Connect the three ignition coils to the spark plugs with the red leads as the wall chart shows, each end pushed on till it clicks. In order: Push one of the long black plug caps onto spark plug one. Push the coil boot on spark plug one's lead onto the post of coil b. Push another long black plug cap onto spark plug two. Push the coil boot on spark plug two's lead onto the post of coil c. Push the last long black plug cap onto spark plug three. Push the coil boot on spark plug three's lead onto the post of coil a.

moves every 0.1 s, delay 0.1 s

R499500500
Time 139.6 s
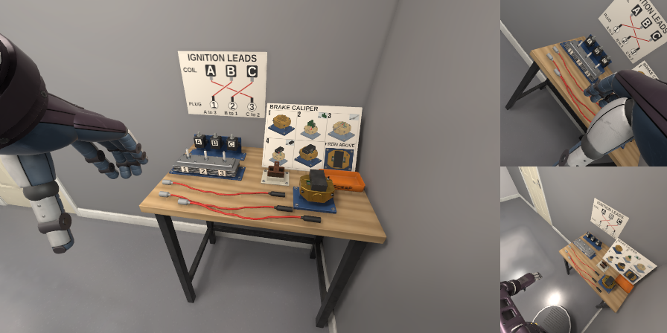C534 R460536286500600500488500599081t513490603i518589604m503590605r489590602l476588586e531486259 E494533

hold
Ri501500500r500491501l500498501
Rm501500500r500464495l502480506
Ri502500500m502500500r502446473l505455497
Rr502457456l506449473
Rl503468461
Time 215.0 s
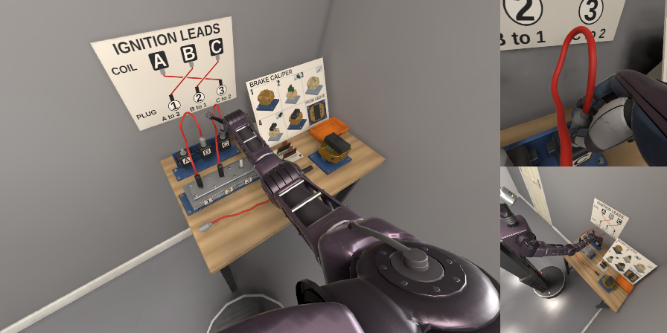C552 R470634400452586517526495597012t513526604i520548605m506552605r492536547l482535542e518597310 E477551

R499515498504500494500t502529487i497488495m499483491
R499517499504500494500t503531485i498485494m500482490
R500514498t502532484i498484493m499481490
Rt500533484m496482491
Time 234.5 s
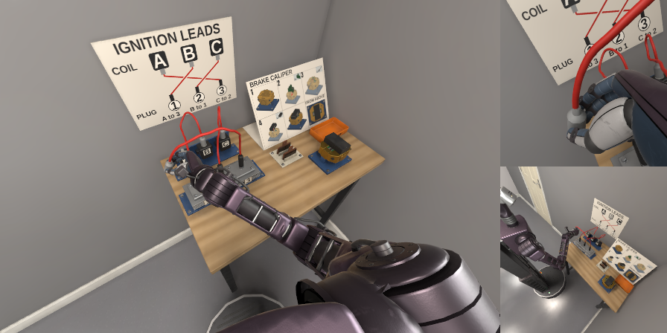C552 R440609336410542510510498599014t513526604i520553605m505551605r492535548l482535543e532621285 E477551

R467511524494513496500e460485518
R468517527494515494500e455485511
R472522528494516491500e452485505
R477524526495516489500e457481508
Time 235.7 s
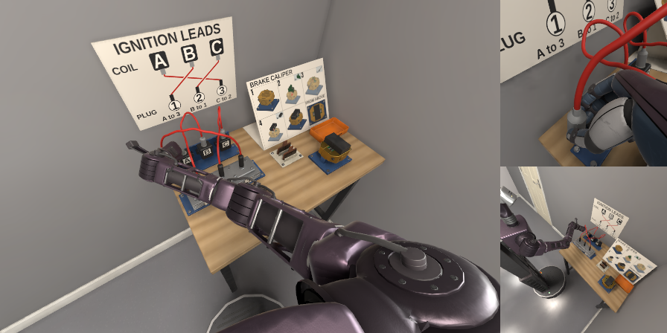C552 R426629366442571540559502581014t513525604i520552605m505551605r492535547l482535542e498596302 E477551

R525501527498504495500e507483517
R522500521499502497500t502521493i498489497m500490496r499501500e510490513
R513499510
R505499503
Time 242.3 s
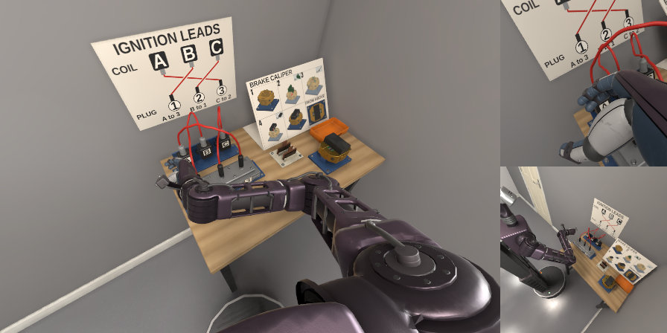C552 R442609327414547517519500598049t513508605i520570605m505570605r492534555l482533549e539603308 E477551

hold
hold
R499500499
hold
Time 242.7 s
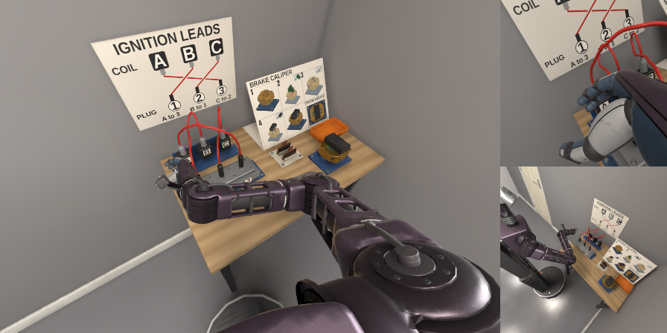C552 R441609327414547517519500598049t513508605i520570605m505570605r492534555l482533549e539603308 E477551

done
